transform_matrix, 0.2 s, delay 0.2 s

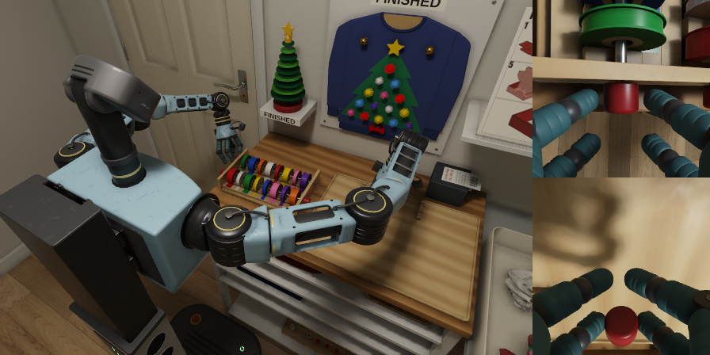R 551 -422 82, -1 24 -97, -100 -4 0, 7, tips 18 -13 129, 19 10 128, -19 19 130, -19 -19 130. L 542 127 39, -30 -39 -87, -94 -3 34, 30, tips 19 23 131, 19 -23 131, -19 -23 131, -19 23 131. Base. Camera -219 -510 802, 63 40 -66, 51 -86 -4
right matrix: 0.041 -0.999 -0.011 0.551 -0.970 -0.043 0.238 -0.422 -0.238 0.001 -0.971 0.082; gripper: 0.007; thumb: 0.018 -0.013 0.129; index: 0.019 0.010 0.128; middle: -0.019 0.019 0.130; ring: -0.019 -0.019 0.130
left matrix: 0.161 -0.939 -0.305 0.542 -0.922 -0.033 -0.386 0.127 0.353 0.343 -0.871 0.039; gripper: 0.030; thumb: 0.019 0.023 0.131; index: 0.019 -0.023 0.131; middle: -0.019 -0.023 0.131; ring: -0.019 0.023 0.131
base: 0.000 0.000 0.000

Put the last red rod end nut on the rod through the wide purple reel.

right matrix: 0.040 -0.999 -0.013 0.557 -0.923 -0.042 0.382 -0.352 -0.382 -0.003 -0.924 0.070; gripper: 0.006; middle: -0.019 0.011 0.128; ring: -0.019 -0.011 0.128
left matrix: 0.162 -0.939 -0.305 0.542 -0.922 -0.033 -0.386 0.127 0.352 0.343 -0.871 0.039; gripper: 0.027; thumb: 0.019 0.020 0.131; index: 0.019 -0.021 0.131; middle: -0.019 -0.021 0.131; ring: -0.019 0.021 0.131
